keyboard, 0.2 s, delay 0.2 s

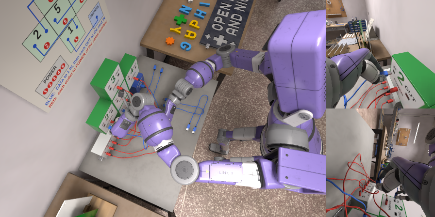R -54 937 295, -86 50 -13, 12 -5 -99, 3, tips 15 34 124, 16 59 126, 7 45 63, -10 43 56. L -229 839 224, -50 86 14, 36 6 93, 4, tips 16 -32 125, 16 -57 126, 7 -45 63, -10 -43 55. Base. Camera 1094, -1 93 36, 100 1 0

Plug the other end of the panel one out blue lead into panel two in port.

R> x3 L> a4 f1 w2 x4
